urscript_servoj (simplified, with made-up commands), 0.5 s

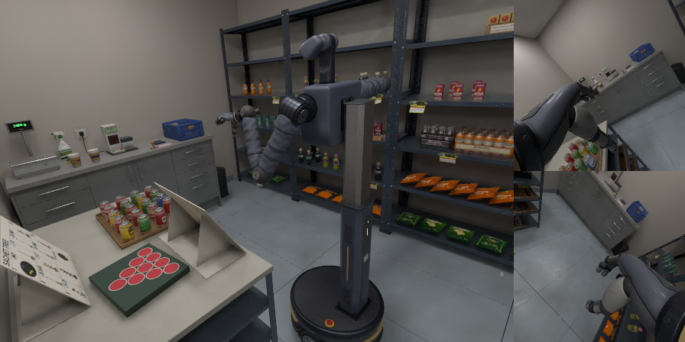R joints 65 103 -67 117 94 -50 0, 423 -450 333, 0 0 -100, 97 26 0, 62, tips 15 9 124, 24 85 125, 6 85 125, -10 40 66, -21 39 60. L joints 22 15 -3 137 7 -86 13, 538 225 399, 57 0 -82, -82 0 -57, 96, tips 15 12 123, 21 -106 124, 4 -106 125, -13 -107 122, -28 -104 102. Torso joints 874. Base. Camera -673 1153 694, 69 -64 -34, -70 -71 -9
right: servoj([1.1404, 1.8002, -1.1651, 2.0449, 1.6458, -0.8717, 0.0048])
right: rq_move(92)
right: set_thumb([0.015, 0.009, 0.124])
right: set_index([0.024, 0.085, 0.125])
right: set_middle([0.006, 0.085, 0.125])
right: set_ring([-0.010, 0.040, 0.066])
right: set_little([-0.021, 0.039, 0.060])
left: servoj([0.3849, 0.2578, -0.0540, 2.3950, 0.1236, -1.5029, 0.2272])
left: rq_move(0)
left: set_thumb([0.015, 0.012, 0.123])
left: set_index([0.021, -0.106, 0.124])
left: set_middle([0.004, -0.106, 0.125])
left: set_ring([-0.013, -0.107, 0.122])
left: set_little([-0.028, -0.104, 0.102])
set_torso([0.874])
set_base([0.000, 0.000, 0.0000])

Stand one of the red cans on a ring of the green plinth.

right: servoj([1.1408, 1.8013, -1.1629, 2.0517, 1.6396, -0.8725, 0.0131])
right: set_thumb([0.015, 0.008, 0.124])
left: servoj([0.3821, 0.2600, -0.0484, 2.3958, 0.1287, -1.5008, 0.2262])
set_base([0.123, 0.019, 0.3288])
